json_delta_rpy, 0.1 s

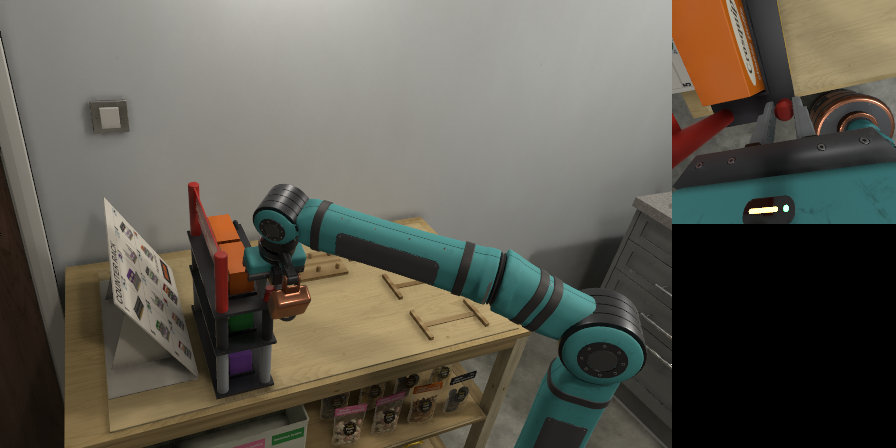R 423 453 283, 25 3 -97, 13 -99 0, 24. Camera -411 613 985, 80 -28 -53, -26 -96 10

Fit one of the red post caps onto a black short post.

{"arm": {"position": {"x": -0.1, "y": -0.1, "z": -2.5}, "grip": 0.15}}
